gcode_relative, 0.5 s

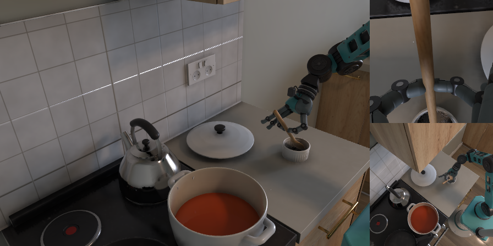R 415 30 131, 2 71 -71, 100 -2 1, 5, tips 0 -12 107, 19 73 119, 0 7 109, -19 65 122. Camera -37 840 693, 65 -57 -50, -68 -73 -5

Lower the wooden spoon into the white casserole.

G91 G1 X-1.4 Y24.2 Z-32.1 A-17.4 B-0.1 C0.1 S0.0
